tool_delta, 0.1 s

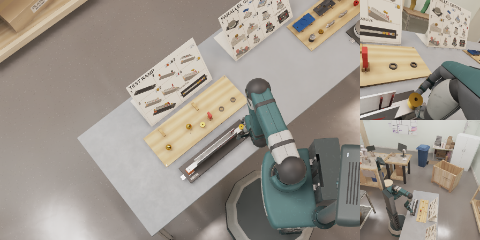R 142 2298 727, -35 94 5, 13 0 99, 5, tips 2 34 121, 16 63 125, 7 45 63. Base. Camera 2363, -7 95 32, 100 8 0

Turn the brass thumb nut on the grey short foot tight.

R498499500499501502495t514525490i505471487m500500500 B500500500
